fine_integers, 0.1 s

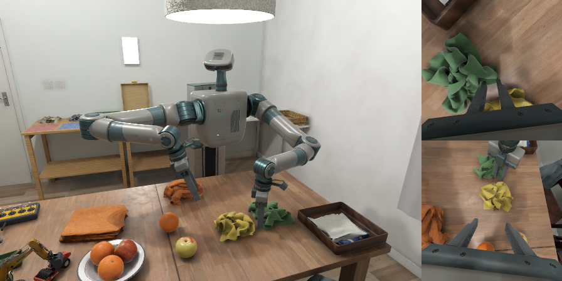R 408 -357 179, 16 34 -93, 91 -41 0, 80. L 534 -109 19, -1 1 -100, 69 -73 -2, 29. Base. Camera 1235 -797 712, -81 50 -32, 52 85 0
40802,-35681,17943,-24314,-15740,-4747,7978,53380,-10877,1905,-29036,-11584,80,2852,0,0,0

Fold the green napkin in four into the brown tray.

40791,-35675,17946,-24316,-15739,-4750,7978,53136,-10473,1805,-29048,-11585,76,2852,-10,8,0
